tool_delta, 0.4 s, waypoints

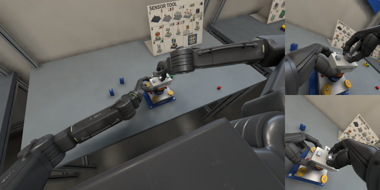R 88 426 372, 0 100 0, -20 0 98, 17, tips 13 25 104, 21 53 105, 5 55 105, -9 36 47, -18 35 42. L 52 462 359, 87 34 37, 39 0 -92, 40, tips 13 -13 105, 20 -65 105, 4 -65 105, -9 -35 47, -18 -35 43. Base. Head -23 57. Camera 582, 0 84 54, 100 0 0

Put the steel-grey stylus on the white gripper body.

R499500500499500508486t501504499i499497499m500498499r500500500l501499501 L500500500500500500486t503465488i498520495m500519494r500500500l500500500 B500500500
